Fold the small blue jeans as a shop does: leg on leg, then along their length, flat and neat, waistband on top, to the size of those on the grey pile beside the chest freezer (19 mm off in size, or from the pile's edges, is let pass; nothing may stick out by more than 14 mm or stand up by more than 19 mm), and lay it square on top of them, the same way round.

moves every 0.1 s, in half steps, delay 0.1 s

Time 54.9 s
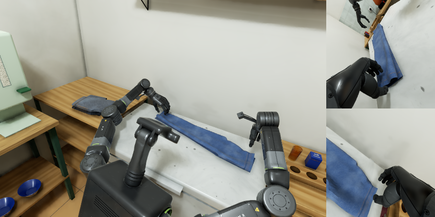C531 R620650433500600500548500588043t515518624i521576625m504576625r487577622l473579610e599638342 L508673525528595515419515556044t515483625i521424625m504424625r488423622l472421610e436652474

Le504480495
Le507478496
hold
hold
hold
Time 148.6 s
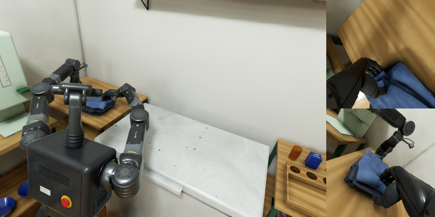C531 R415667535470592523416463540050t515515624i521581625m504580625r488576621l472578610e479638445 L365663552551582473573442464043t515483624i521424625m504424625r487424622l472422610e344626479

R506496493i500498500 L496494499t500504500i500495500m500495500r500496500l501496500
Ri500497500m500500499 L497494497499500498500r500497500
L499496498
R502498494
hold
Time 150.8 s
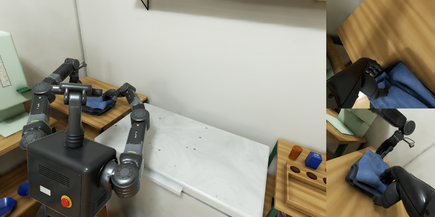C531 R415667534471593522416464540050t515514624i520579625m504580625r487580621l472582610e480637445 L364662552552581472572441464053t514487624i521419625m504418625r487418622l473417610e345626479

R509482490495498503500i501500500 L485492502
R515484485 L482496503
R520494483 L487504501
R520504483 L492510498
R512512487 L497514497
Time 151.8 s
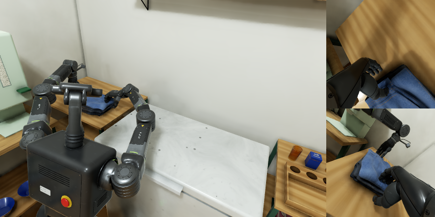C531 R420667532469593519416464540051t515514624i521580625m504580625r488580621l472582610e487638444 L360666554552581472572441464054t514488624i521419625m504418625r487418622l473417610e346628480

L501504496
R501504496
hold
R501500496m500498501
Ri499498501
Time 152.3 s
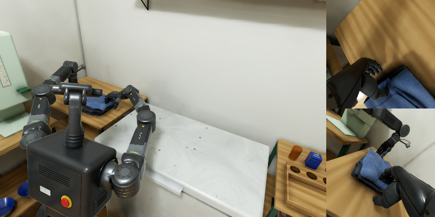C531 R420669531469593519416464540051t515514624i521580625m504580625r488580621l472582610e488639444 L360667554552581472572441464055t515488624i521419625m504418625r487418622l473417610e345628480

hold
Ri500497500 L502498494
R503502497 L502502494
R501504496 Lt500498500
Rm500498499 L501502496
hold
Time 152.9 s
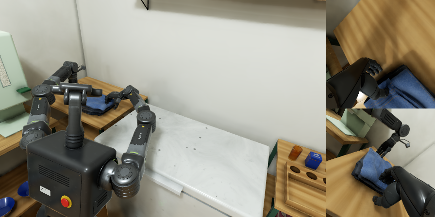C531 R420670532469593519416463540050t515514624i521580626m504579626r488580621l472582610e488639444 L360668553552581472572441464055t515488624i521419625m504418625r487418622l473417610e344629480

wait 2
Rm501500500
R503500497 Lt500498500
R503502497 L501500496
R501504496i500497499 L501502496
L501502496t500498500
Rm499500500
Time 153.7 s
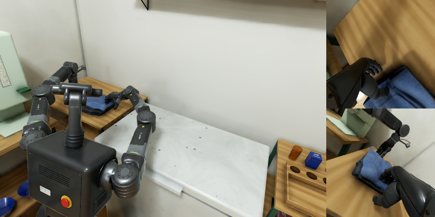C531 R420670532469593519416463540050t515514624i521580625m505579625r488580621l472582610e488639444 L360669553552581472572441464054t515488624i521419625m504418625r487418622l473417610e344629480

hold
hold
Lt500497500
R503500497
R503502497i500496501 L501500496
R501506496 L501504496
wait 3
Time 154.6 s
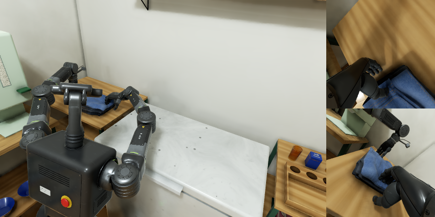C531 R420671532469593519416463540050t515514624i521580626m504579625r488580621l472582610e488640444 L360670553552581472572441464054t515487624i521419625m504418625r487418622l473417610e344630480

Ri500496499
Rm501500500
Lt500498500
Rm500501500
L499498498
R501500498 L498498499
R498500501 L498498501t499499500
R495500503 L498498501
R495500503 L495498503t500499500
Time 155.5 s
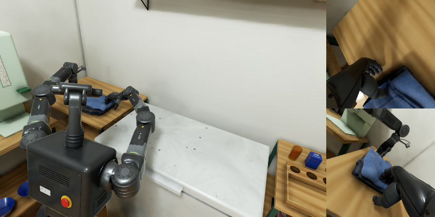C531 R420671532469593520416463540050t515514624i521579625m504580625r488580621l472582610e487640444 L360670554552581472572441464054t514488624i521419625m504418625r487418622l473417610e345630480

R496500501 L495498503
R496500501 L498496501
R496500501 L498496499
R496502499i500499500 L499500498
L499504498t501499500
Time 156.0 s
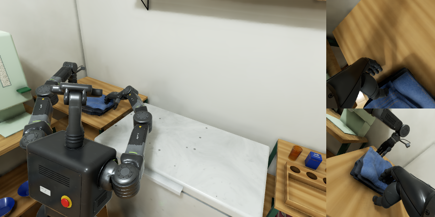C531 R418671533469593519416464540049t515514624i521577625m504580625r488580621l472582610e483640445 L359670555552581472572441464054t514488624i521419625m504418625r487418622l473417610e348630481

R501504496 L501504496
R501504496i499500500r500500501 L501502496t502499500
R501504496 L501502496
Ri500501500
Rm500500501 Lt501498500
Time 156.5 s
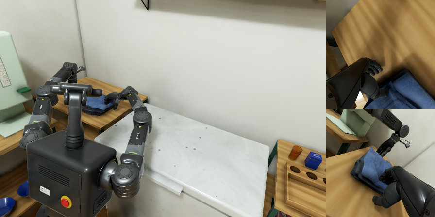C531 R418672533469593520416463540050t515514624i520578625m504580625r488580622l472582610e483641445 L358671556552581472572441464054t515488624i521419625m504418625r487418622l473417610e348630481

hold
hold
Rm500499500
Ri500500501r500500499
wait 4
Ri500501500
hold
hold
hold
Ri500500499
Rm500499499 Lt500498499
hold
hold
hold
Rr500500501
Ri500501501 Lt501499501
Rm500500501
Lt501500501
hold
Rm500499500
hold
R499496496i501500500 L502492494
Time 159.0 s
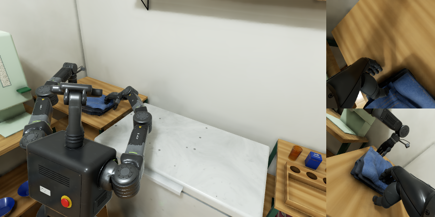C531 R418672533469593520416463540051t515514624i521580626m504580625r488580622l472582610e483641445 L358671556552581472572441464053t515487625i521419625m504418625r487418622l473417610e348630481

R499488496r500501499 L502484494
R499476496 L502474494
R499468496 L503466497t500501500
R502460494 L505462495
R504458493i499500500r500499500 L507462491
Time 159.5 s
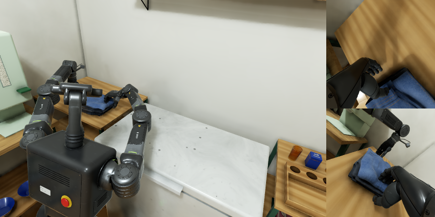C531 R418668534469593519416464540050t515514624i522579626m504579625r488581621l472582610e482639445 L358666556552581472572441464053t515487625i521419625m504418625r487418622l473417610e350628482

R507456491 L509464490
R507456491m500501500 L512466489
R509460490 L514470487
R511466491 L514476487
R509472490 L512480489
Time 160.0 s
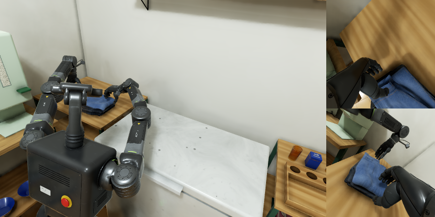C531 R420658533469593519416464540050t515514624i521579626m504579625r488580621l472582610e481634444 L360658555552581472572441464054t515488625i521419625m504418625r487418622l473417610e356624482

R509476492 L511484491
L507490491
R504492495
hold
hold
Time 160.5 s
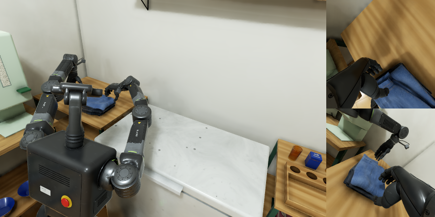C531 R421655532469593519416464540050t515514624i521579626m504580625r488580621l472582610e482631444 L362656554552581472572441464054t515488625i521419625m504418625r487418622l473417610e357623482

hold
R515492490t500499500i500501500m500501500r500502500l500501500 L511486491504498501500
R529486485501502498500t500498500i500502500m500502500l500502500 L520474489508496500500
R541478480 L527462487511496499500
R544478477503502497500 L533458487511496499500e481478486
R550478477503502497500 L542460485510496501500e487474486
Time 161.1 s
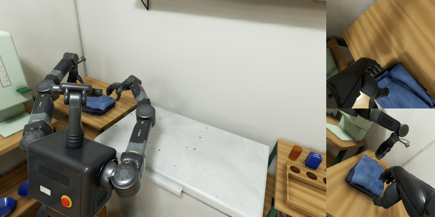C531 R425652531470593520416465540053t515513624i521581625m504581625r488581621l472584610e488630442 L365652554552582476573443463054t515488625i521419625m504418625r487418622l473417610e350621480

R555476476503504497500t500498500i500502500m500502500r500503500l500502500 L548460485510494501500t500503500i500498500m500498500r500497500l500497500e491478487
R559480475t500497500 L553466482511496499500
R562478474503504497500i500502500m500502500 L557466481509496498500i500497500m500498500
R564484473503504497500t500496500i500504500m500504500r500503500l501503500 L560476478506498500500t500503500i500497500m500497500r500497500l500497500
R568486472504504495500t500498500i500502500m500502500r500502500l501502500 L567482476504500499500
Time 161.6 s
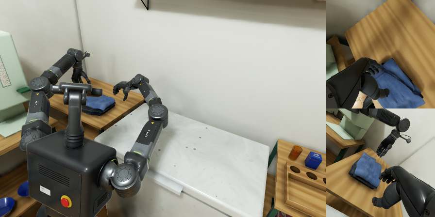C531 R439648526473594523416466542058t515510624i521583626m504583625r488584621l472586610e503625437 L376643551553583486575446461058t515490625i521417625m504417625r487416622l473414610e346616476

R573490471504504495500t500496500i500505500m500505500r500505500l501502500 L572488473t500505500i500496500m500495500r500496500l500498499
R575490470t500498500i500502500m500502500r500502500l500501500 L577490472502502499500t500503500i500497500m500497500l500498500
R575490470501504496500t500495500i500505500m500505500r500505500l500505498 L577490472t500505500i500495500m500495500r500495500l500496499e523490500
R575490470502504494500t500498500i500502500m500502500r500502500l500503499 L579490471503502497500l500498500
R573490469504504495500t500494500i500505500m500505500r500505500l500505498 L582490469t500505500i500495500m500495500r500495500l500496498
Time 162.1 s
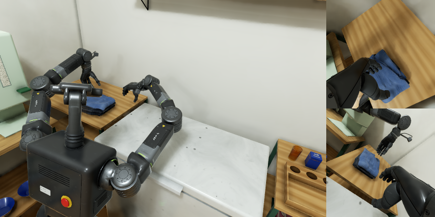C531 R456645519477594526416468544068t515506624i521588626m504588625r487589621l473590609e519623429 L394641545553584488574447459069t515495625i521411625m504411625r487411622l472409608e349615477

R573488469504504495500t500498500i500502500m500502500r500502500l500502499 L584490470
R575488470503504497500t500494500i500506500m500506500r500506500l500504498 L585492470502500499500t500505500i500495500m501495500r500495500l500494498
R575490470503504497500t500498500i500502500m500502500r500502500l499503499 L584492468
R573490471503504497500t501494500i500505500m500506500r500506500l499507497 L582492467502502499500t500504500i500496500m500495500r500496500l499494497e541488501
R568490472502504494500t501498500i500502500m500502500r500502500l499505498 L582490469502502499500t500503500i500497500r500497500
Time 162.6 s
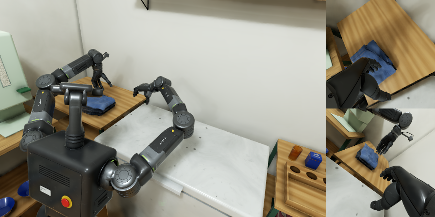C531 R475643513482594530417470546081t514499624i521595626m504595625r487595621l473593608e531623419 L415639538555583489573446458083t515502625i521404626m504404625r487403622l473404607e357613478

R566490473502504494500t500494500i500506500m500506500r500506500l500506497 L577490470t500504500i500496500m500496500r500496500l500496498
R563492474502504494500t500498500i500502500m500502500r500502500l500503498 L575492471501500498500t500503500m500497500l500499500
R559492477503502497500t500495500i500505499m500506500r500505500l500505497 L570494474501500498500t500504499i500496499m500496500r500495500l500498499
R554492478503502497500i500502500m500503500r500503500l499504498 L567494476502502499500m500497500l500498499
R550492479503502497500t500495499i500505499m500506500r500506500l499506497 L561492476502502499500t500504499i500496499m500495500r500495500l500496498
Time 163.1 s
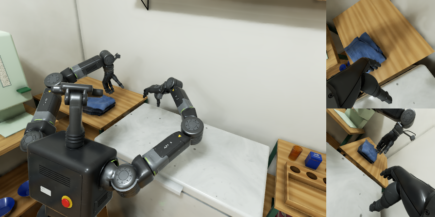C531 R492642507487594532417472548093t515493624i521601626m504601626r487601621l473598606e538623410 L434638532555583490572446457095t515508624i521398625m504398625r487398622l472399604e368610478

R545492480501502496500l499505497 L557492477e541492493
R540494482501502496500 L550494479501500498500m500498500
R533494487 L542494483502500499500
R519496491501502498500 L524496488
hold
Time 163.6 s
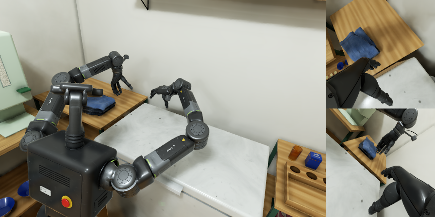C531 R503640503490594534417473549096t515488623i521606624m504607626r487607621l472601604e542623404 L448636527556582490572446456096t515512623i521394624m504394625r487393622l472396602e378608477

R499498498
L496498499
hold
hold
R498498499
R496498501 L496498501
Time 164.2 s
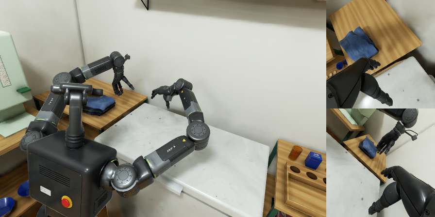C531 R504640502490594534417473549096t515488623i521606624m504607626r487607621l473601604e543623404 L449636526556582491572446455096t515512623i521394624m504394625r487393622l472396602e378608477

hold
hold
hold
hold
hold
